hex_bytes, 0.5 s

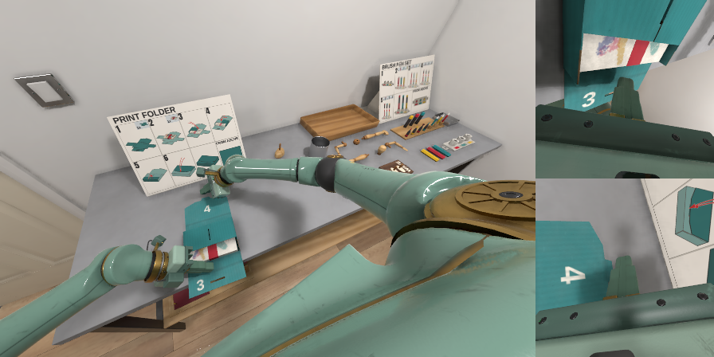R -246 554 411, -72 69 8, -31 -42 85, 0. L -170 554 140, 71 69 15, 63 -71 32, 0. Base. Camera 581, 0 76 65, 100 0 0

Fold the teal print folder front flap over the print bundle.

7F075283A7DF7EB82EFFF800788872800800800FFF800800800
